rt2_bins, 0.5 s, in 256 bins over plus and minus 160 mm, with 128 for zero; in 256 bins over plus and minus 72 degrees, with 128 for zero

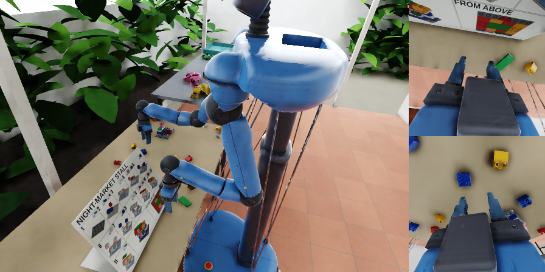R 604 -192 74, 0 -1 -100, 79 -62 0, 48. L 260 230 87, 0 0 -100, 0 -100 0, 50. Base. Camera -28 857 898, 21 -81 -55, -96 -28 5

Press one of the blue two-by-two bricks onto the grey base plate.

0 127 157 114 128 128 116 124 128 128 128 128 128 128 120 128 128 128
